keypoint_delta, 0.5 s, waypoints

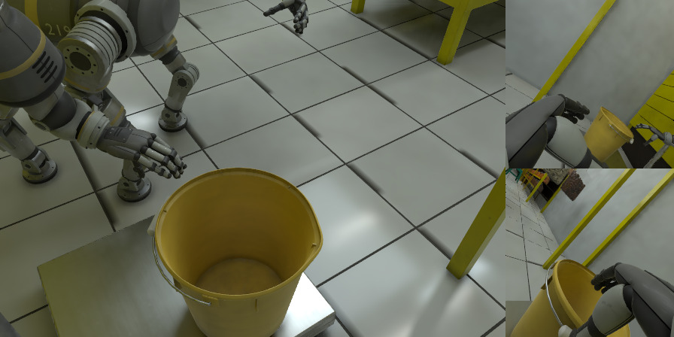R -164 554 551, 42 90 -8, 88 -43 -20, 80, tips 14 -7 104, 14 87 104, 3 84 105, -11 85 102, -23 81 89. L 78 520 1074, -66 12 -74, -74 9 67, 81, tips 13 10 103, 18 -89 104, 3 -89 105, -11 -90 102, -24 -88 86. Camera 941, 0 71 71, 100 -1 0

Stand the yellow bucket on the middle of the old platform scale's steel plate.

R566490542482499504430519414t499501500i499500500m499501500r500500500l499504499 L500500500
